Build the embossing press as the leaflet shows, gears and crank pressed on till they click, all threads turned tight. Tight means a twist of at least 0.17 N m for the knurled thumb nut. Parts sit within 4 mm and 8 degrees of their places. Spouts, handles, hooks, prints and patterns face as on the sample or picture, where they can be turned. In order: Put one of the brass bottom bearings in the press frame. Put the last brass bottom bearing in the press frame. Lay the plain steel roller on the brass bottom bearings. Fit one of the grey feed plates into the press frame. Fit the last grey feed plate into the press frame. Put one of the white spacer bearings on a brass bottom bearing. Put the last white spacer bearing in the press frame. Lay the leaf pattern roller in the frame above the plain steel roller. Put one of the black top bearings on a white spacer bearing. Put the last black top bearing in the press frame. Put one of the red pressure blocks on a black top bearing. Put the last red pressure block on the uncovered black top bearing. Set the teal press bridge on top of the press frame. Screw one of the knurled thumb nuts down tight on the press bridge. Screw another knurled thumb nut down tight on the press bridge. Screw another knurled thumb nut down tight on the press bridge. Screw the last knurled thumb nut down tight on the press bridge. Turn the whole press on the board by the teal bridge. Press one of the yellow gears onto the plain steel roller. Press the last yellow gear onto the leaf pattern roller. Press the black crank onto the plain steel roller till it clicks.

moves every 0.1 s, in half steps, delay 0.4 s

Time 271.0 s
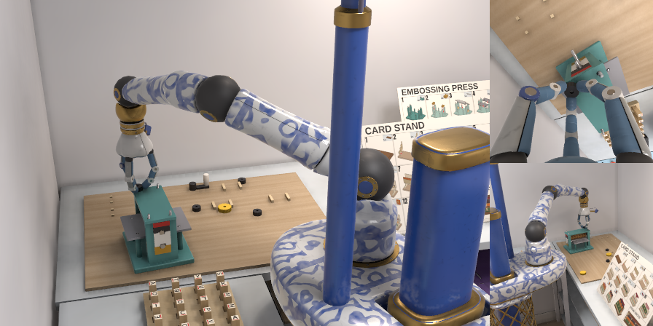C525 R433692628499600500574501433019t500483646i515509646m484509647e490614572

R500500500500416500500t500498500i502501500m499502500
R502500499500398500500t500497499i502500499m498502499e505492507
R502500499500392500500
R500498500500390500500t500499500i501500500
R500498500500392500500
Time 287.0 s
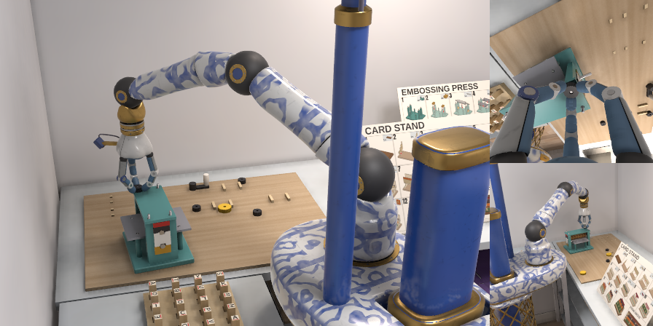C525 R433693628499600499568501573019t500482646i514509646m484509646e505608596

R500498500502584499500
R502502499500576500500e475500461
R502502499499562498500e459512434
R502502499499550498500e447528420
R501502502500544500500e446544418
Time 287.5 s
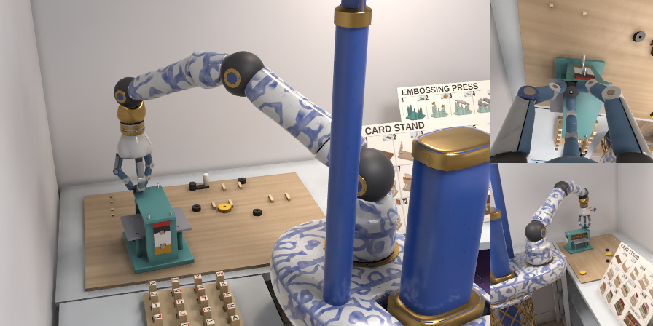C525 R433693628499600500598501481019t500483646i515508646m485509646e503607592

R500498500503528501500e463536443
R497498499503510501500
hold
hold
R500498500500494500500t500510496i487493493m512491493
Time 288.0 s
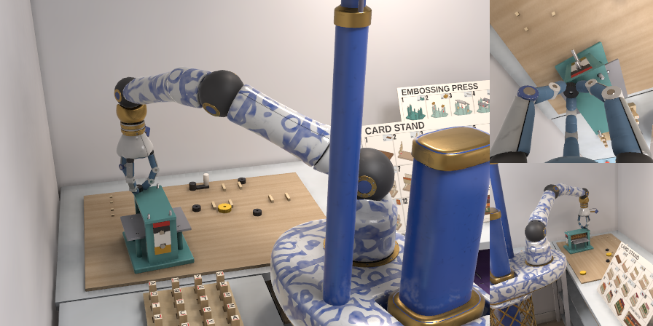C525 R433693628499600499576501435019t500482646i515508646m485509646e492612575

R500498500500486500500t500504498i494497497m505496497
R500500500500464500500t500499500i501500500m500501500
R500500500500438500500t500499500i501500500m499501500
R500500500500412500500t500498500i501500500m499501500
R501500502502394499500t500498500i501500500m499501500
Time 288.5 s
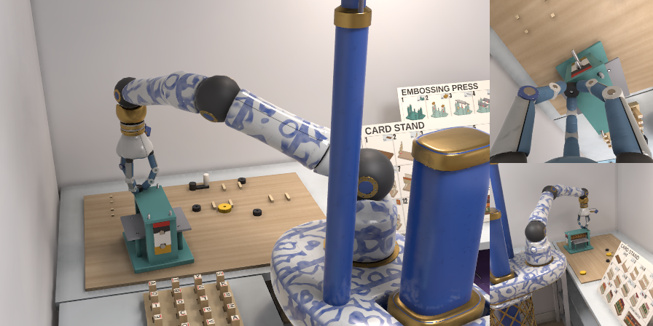C525 R433693628498600500576501435019t500483646i516509646m485509646e490614572

R501500502502386499500e507492510
R502498499500384500500
R502500499500384500500
R501500502500384500500
R500500500500384500500i501500500m499501500
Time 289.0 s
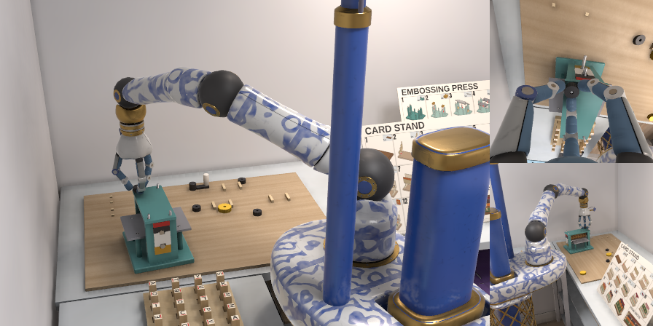C525 R433693628499600500600501504025t500480646i518510646m483510647e492612575

R500498500500386500500t500499500
R500498500500384500500
R500500500500384500500i501501500m499500500e506496513
R500500500500386500500m499500500
R500500500500384500500t500499500
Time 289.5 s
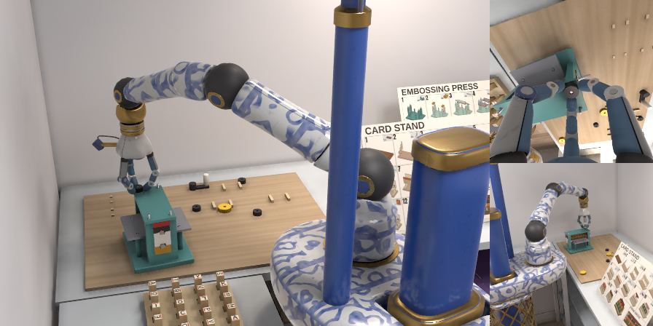C525 R433693628499600500542500591026t500479646i518510646m482511647e495609579

R501498502500384500500
R502498499499386498500t500499501
R502500499499386498500
R500500500500384500500
R501500502500384500500
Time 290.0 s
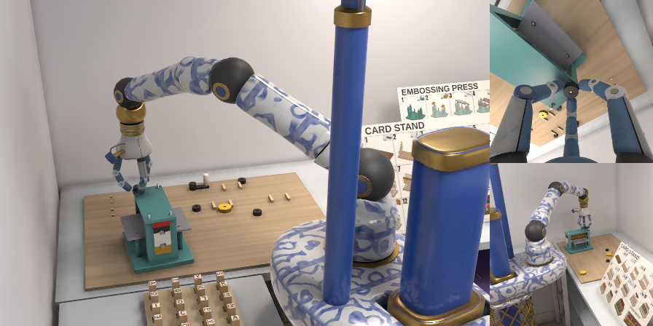C525 R433693628499600500438499578028t500478646i519511646m481511647e497608583

R500500500500384500500
R500500500500386500500
R500500500500386500500
R500500500500384500500
R500500500500384500500
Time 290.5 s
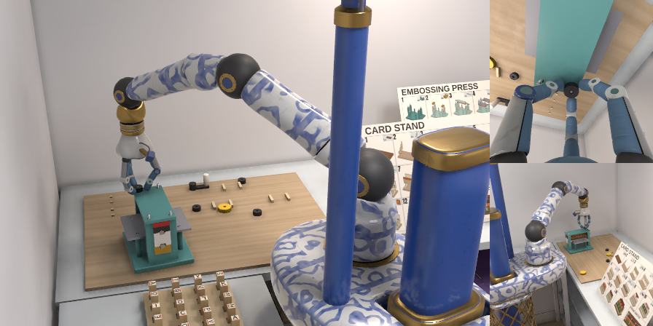C525 R433693628499600500402499480029t500477647i519511646m481511647e500607588

R503500501500386500500e508500512
R502500499500386500500
R500498500500386500500
R500498500500384500500
R500500500500384500500
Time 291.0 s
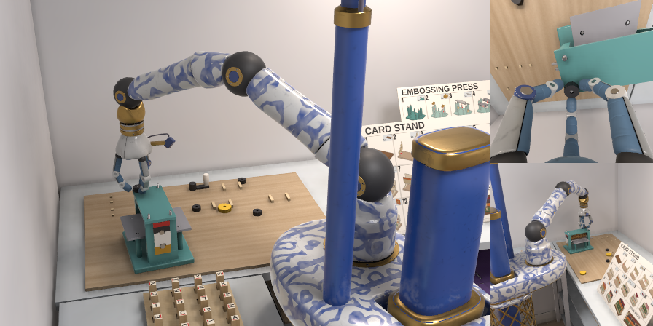C525 R433693628499600500473499404029t500477647i519511646m481511647e503607593

R500500500500390500500
R500500500498416501500
R502502499500444500500e517516535
R502502496500458500500e529538563
R500500500500464500500e533560572
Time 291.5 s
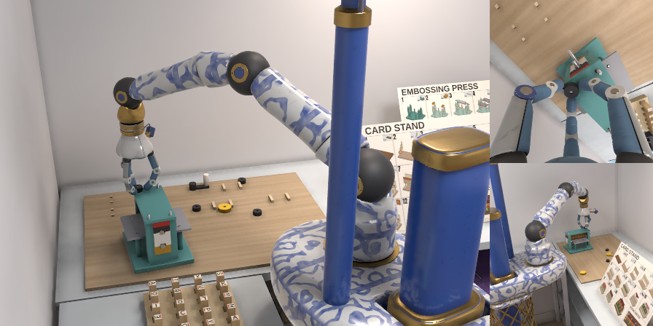C525 R433693628499600500573500432029t500477647i519511646m481511647e506609598

R499498506498478501500e521548548
hold
R499500498500500500500
hold
Rt500504499i498499500m502499500
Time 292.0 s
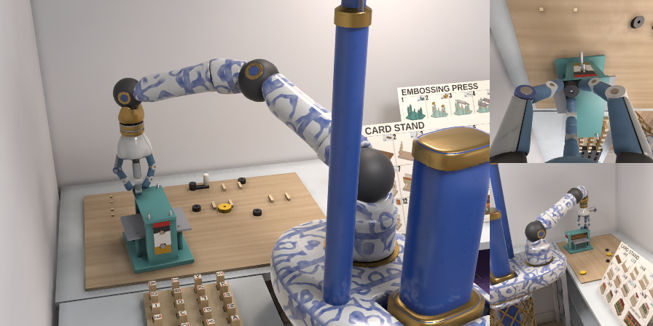C525 R433693628499600499597500474029t500477647i519511646m481511646e512617610

R503498501500502500500t500506499i496498500m504497500
R502498499500506500500t500506500
R500500500500510500500t500504500i496498500m504497500
R500500500500516500500t500501499i499499499m502499499
R500500500500536500500t500505497i493496496m508495496
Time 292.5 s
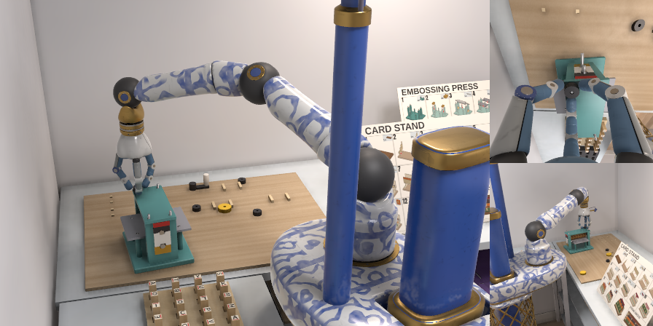C525 R433693628499600499597500475026t500479647i519511646m482511647e512619612

R500502500500558500500t500510495i487493493m514492492
R500500500500582500500t500513494i483492491m516489490
R500498500500600500500m515489491
R500498500500606500500e497492492
R500498500500608500500i484493492m514489492
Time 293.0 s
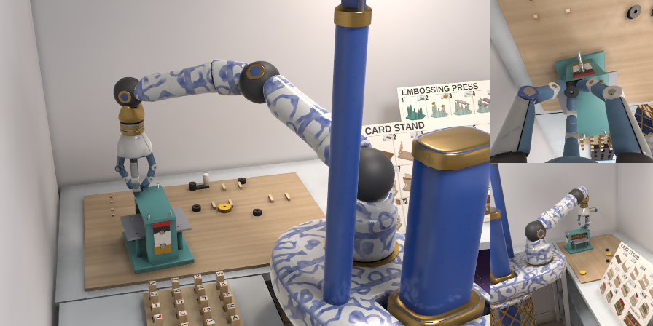C525 R433693628499600499589500454021t500482646i516509646m485510647e512618611

R500498500500610500500
R500498500500610500500
R500498500500608500500
R500498500500608500500
R500500500500608500500
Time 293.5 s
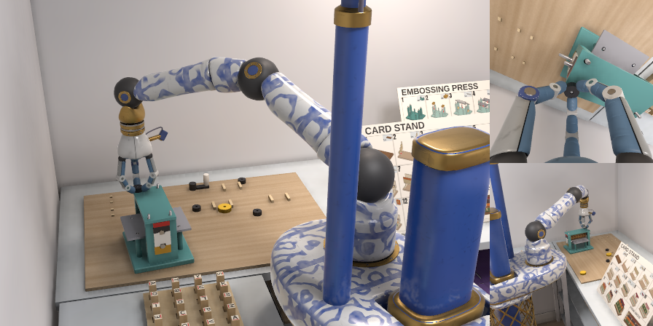C525 R433693628499600499514499401019t500483646i516508646m486510646e511615609

R500498500500608500500i483494492m513488492
R500498500499608498500e495496489
R500500500500608500500
R500500500500608500500
R500498500500608500500
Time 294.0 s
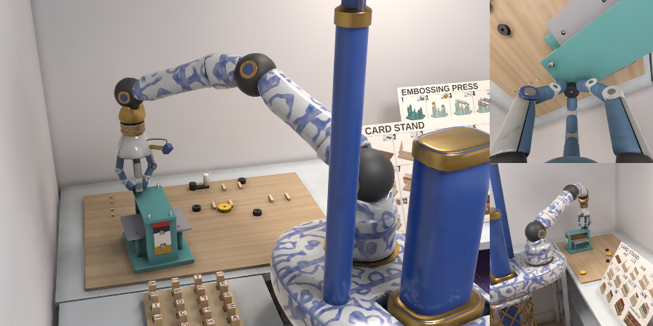C525 R433693628499600499422499437019t500483646i516508646m485510646e510612605

R500498500500608500500
R500500500500610500500
R500500500500610500500
R500500500500608500500
R500500500500608500500
